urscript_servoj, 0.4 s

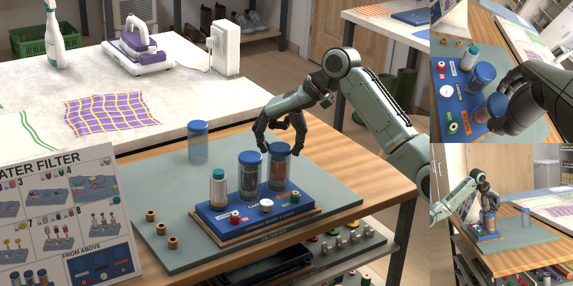R joints -10 1 124 19 -92 -26, 495 157 171, 0 0 -100, 74 67 0, 56, tips 20 18 149, 31 94 150, 8 94 150, -13 48 79. Torso joints 789. Base. Camera -564 955 927, 75 -44 -49, -50 -87 0
servoj([-0.1770, 0.0091, 2.1695, 0.3242, -1.6104, -0.4467])
rq_move(130)
set_thumb([0.020, 0.018, 0.149])
set_index([0.031, 0.094, 0.150])
set_middle([0.008, 0.094, 0.150])
set_ring([-0.013, 0.048, 0.079])
set_torso([0.789])
set_base([0.000, 0.000, 0.0000])

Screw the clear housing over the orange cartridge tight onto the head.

servoj([-0.1768, 0.0086, 2.1709, 0.3243, -1.6102, -0.4465])
rq_move(172)
set_thumb([0.020, 0.026, 0.148])
set_index([0.031, 0.087, 0.149])
set_middle([0.008, 0.088, 0.149])
